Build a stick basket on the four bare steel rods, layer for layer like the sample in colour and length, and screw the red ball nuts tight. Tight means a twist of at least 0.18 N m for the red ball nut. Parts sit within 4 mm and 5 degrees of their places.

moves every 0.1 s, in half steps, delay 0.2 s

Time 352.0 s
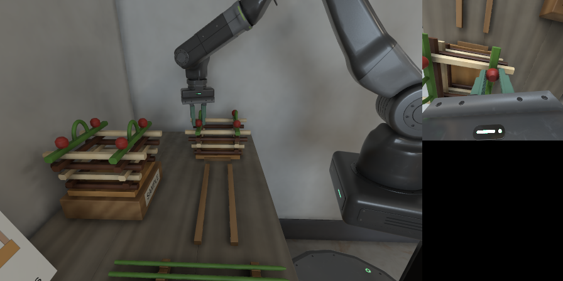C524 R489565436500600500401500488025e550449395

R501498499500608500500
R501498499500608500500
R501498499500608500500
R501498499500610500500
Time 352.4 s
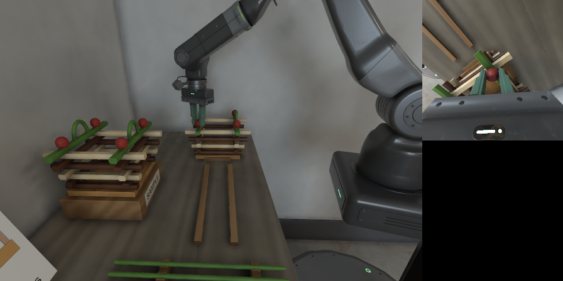C524 R489565436500600500424500565025e550449395

R503498497500610500500
R503498497500608500500
R503498497500608500500
R503498497500608500500
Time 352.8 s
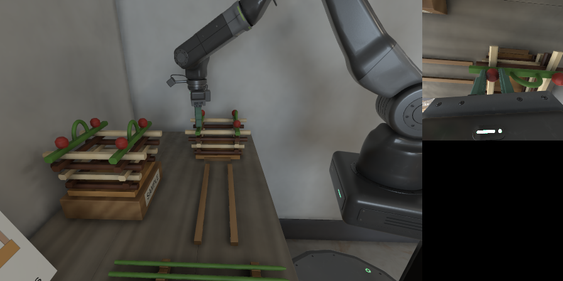C524 R489565437500600500498500600025e550449395

R503498497500608500500
R503498497500608500500
R503498497500608500500
R503498497500610500500
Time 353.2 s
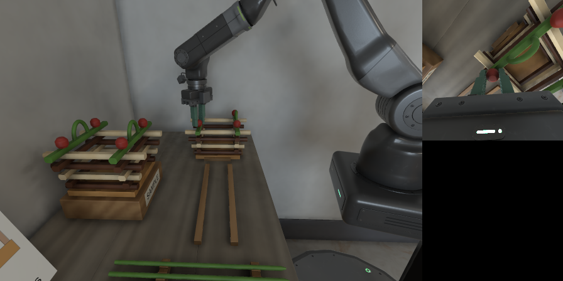C524 R489565437500600500573500569025e550449395

R503498497500610500500
R503498497500608500500
R501498496500608500500
R501498496500608500500
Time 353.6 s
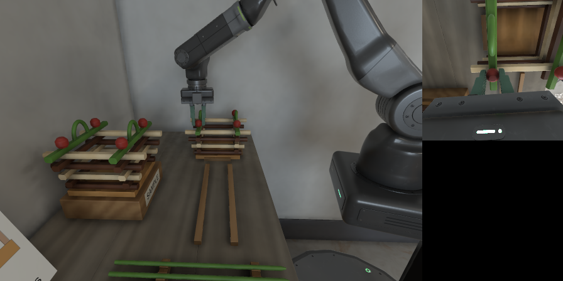C524 R489565437500600500600500491025e550449395

R501498496500608500500
R500498497500608500500
R500498497500606500500
R500498497500596500500
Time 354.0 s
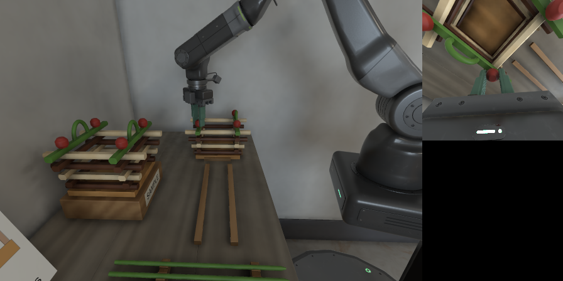C524 R489565437500600500561500421025e550449395

R500498497500578500500
R500498497500544500500
hold
hold
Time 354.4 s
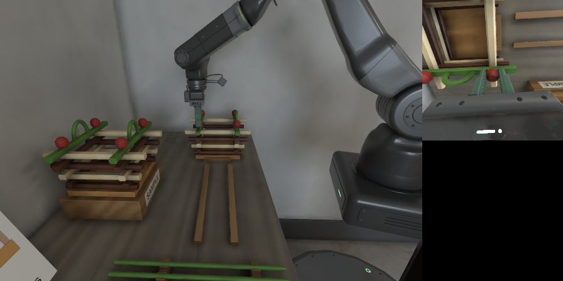C524 R489565437500600500493500400025e550449395

R501498499501500501515
R501498499501500501507
hold
hold
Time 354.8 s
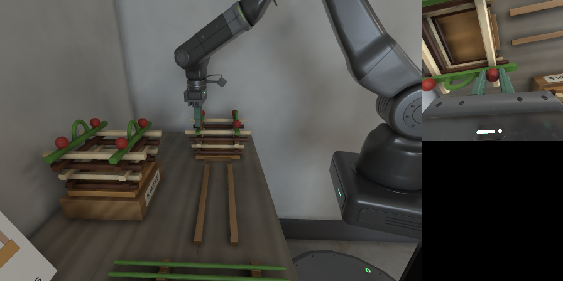C524 R489565437500600500487500401025e550449395

R501498499500492500500
R501498499500462500500
R501500499500428500500
R501500499500406500500
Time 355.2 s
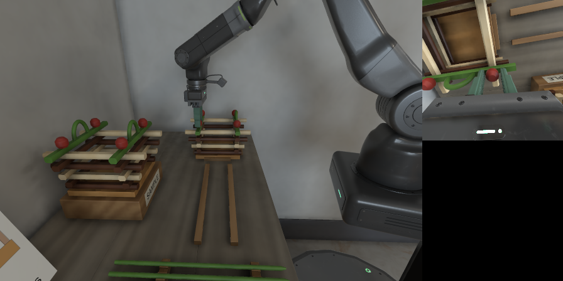C524 R489565436500600500489500401032e550449395

R501498499500394500500
R503498500500392500500
R503498500500392500500
R500498500500392500500
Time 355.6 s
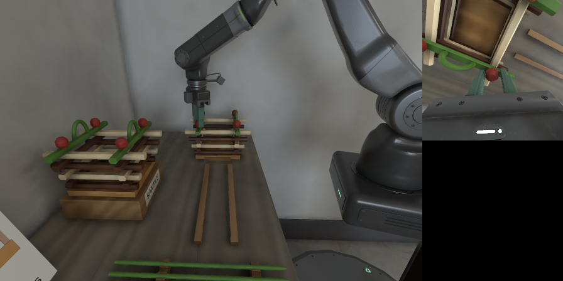C524 R489565436500600500554500416032e550449395

R500498500500392500500
R501500499500392500500
R501500499500392500500
R501498499500390500500
